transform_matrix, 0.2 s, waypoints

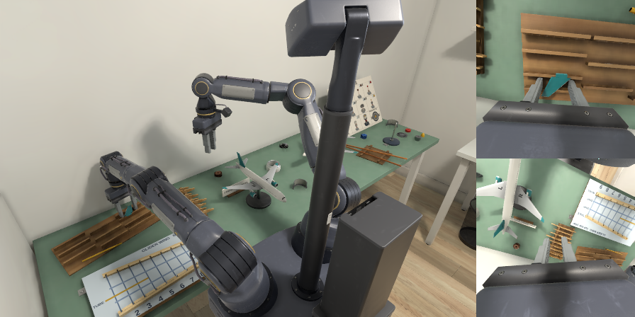R 475 -9 309, -10 1 -100, -43 90 6, 23. L 674 279 26, -11 -2 -99, -18 98 0, 52. Base. Camera -339 456 848, 69 -49 -53, -59 -81 -1
right matrix: -0.899 -0.427 -0.098 0.475 -0.430 0.903 0.015 -0.009 0.082 0.056 -0.995 0.309; gripper: 0.023
left matrix: -0.977 -0.182 -0.107 0.674 -0.181 0.983 -0.019 0.279 0.109 0.001 -0.994 0.026; gripper: 0.052
base: 0.000 0.000 0.000

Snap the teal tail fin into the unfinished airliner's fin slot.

right matrix: -0.900 -0.423 -0.104 0.475 -0.427 0.904 0.017 -0.009 0.087 0.060 -0.994 0.309
left matrix: -0.979 -0.174 -0.106 0.674 -0.173 0.985 -0.017 0.279 0.107 0.001 -0.994 0.027; gripper: 0.023
